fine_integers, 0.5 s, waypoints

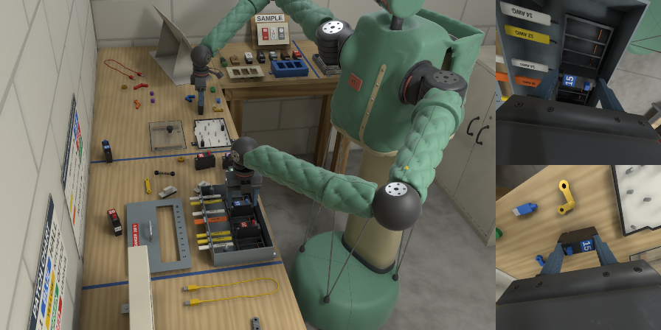R 415 -669 59, 0 -1 -100, 56 83 0, 55. L 662 5 70, 0 1 -100, -92 39 0, 72. Base. Camera 1388 973 1137, -49 -63 -60, -82 58 5
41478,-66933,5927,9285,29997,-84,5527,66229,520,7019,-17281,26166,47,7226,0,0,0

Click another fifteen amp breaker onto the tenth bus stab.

43021,-63159,15510,11053,28004,-864,4717,65725,5466,16624,-16341,25374,-1976,7226,3,9,9
